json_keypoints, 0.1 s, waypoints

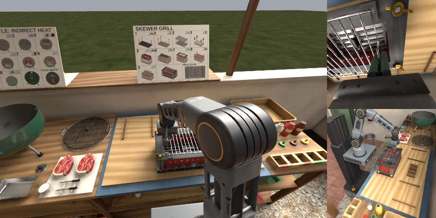R 443 103 182, 0 -1 -100, -2 100 -1, 4. Base. Camera 25 159 718, 77 -7 -63, -9 -100 0
{"arm": {"points": [444.0, 103.5, 302.2, 443.6, 90.7, 182.3, 443.2, 114.5, 182.1]}, "base": [0.0, 0.0, 0.000]}

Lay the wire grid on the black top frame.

{"arm": {"points": [444.0, 102.9, 292.2, 443.4, 92.5, 172.3, 443.4, 112.7, 172.2]}, "base": [0.1, 0.0, 0.001]}
